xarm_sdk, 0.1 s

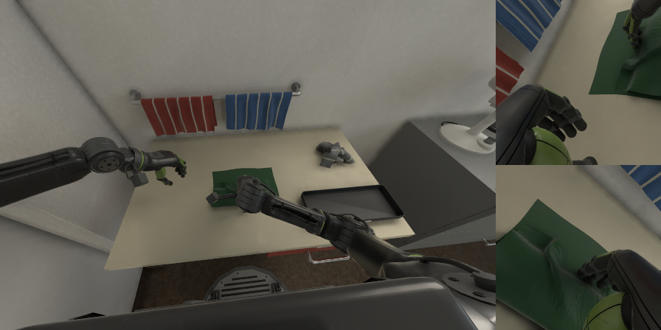R 407 -20 797, 3 0 -100, 100 -1 3, 92, tips 15 -6 125, 21 100 125, 4 100 126, -13 100 122, -28 100 105. L 450 210 887, 1 0 -100, -70 71 -1, 31, tips 15 -24 125, 21 -70 125, 4 -70 125, -13 -70 122, -27 -73 110. Base. Head -6 50. Camera 98 -6 1357, 63 -6 -77, -10 -100 0
right.set_servo_cartesian([406.6, -20.0, 796.6, 178.4, -0.1, 89.5])
right.set_gripper_position(810)
right.move_thumb(15.2, -6.3, 124.7)
right.move_index(21.0, 100.2, 125.2)
right.move_middle(3.6, 100.2, 125.6)
right.move_ring(-12.8, 100.4, 121.5)
right.move_little(-27.7, 100.0, 104.7)
left.set_servo_cartesian([450.1, 209.5, 886.9, -179.5, 0.3, -135.3])
left.set_gripper_position(277)
left.move_thumb(15.0, -23.7, 124.7)
left.move_index(21.1, -69.9, 125.2)
left.move_middle(3.9, -70.2, 125.1)
left.move_ring(-12.6, -70.3, 121.6)
left.move_little(-27.1, -72.8, 109.7)
base.move(0.0, 0.0, 0.0)
head.move(-5.7, 50.4)

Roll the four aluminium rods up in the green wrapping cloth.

right.set_servo_cartesian([406.7, -20.3, 796.8, 178.4, -0.1, 89.5])
right.set_gripper_position(798)
right.move_thumb(15.2, -4.3, 124.7)
right.move_index(21.0, 96.7, 125.2)
right.move_middle(3.7, 97.8, 125.6)
right.move_ring(-12.8, 97.5, 121.5)
right.move_little(-27.8, 99.2, 105.5)
left.set_gripper_position(279)
left.move_thumb(14.8, -23.4, 124.7)
left.move_index(21.4, -70.3, 125.3)
left.move_middle(4.1, -69.8, 125.3)
left.move_ring(-12.6, -70.8, 122.1)
left.move_little(-27.0, -72.9, 109.7)
head.move(-5.6, 50.4)
